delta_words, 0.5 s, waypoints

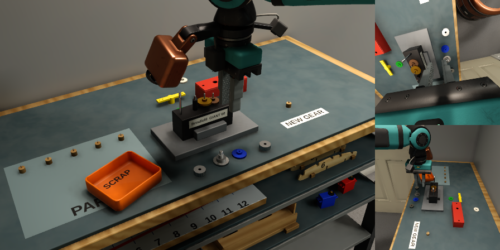R 70 402 668, 0 100 0, 49 0 -87, 22. Camera 520, -1 56 83, 100 2 0

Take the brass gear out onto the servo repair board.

R left 44 up 13 away 51 tipaway 0
